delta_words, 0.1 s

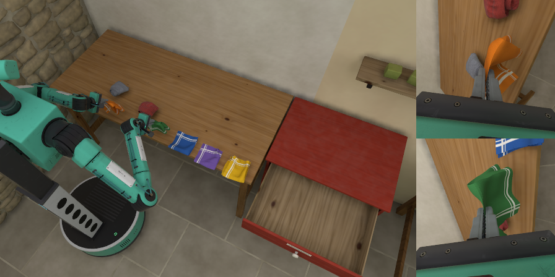R -365 1395 966, 33 71 62, -33 70 -63, 3. L -655 1395 1120, 33 70 63, -32 71 -63, 4. Base. Camera 2385, -3 85 52, 100 4 0

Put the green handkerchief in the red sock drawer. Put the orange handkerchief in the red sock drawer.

R left 1 close 3 L left 1 open 2 B500498500
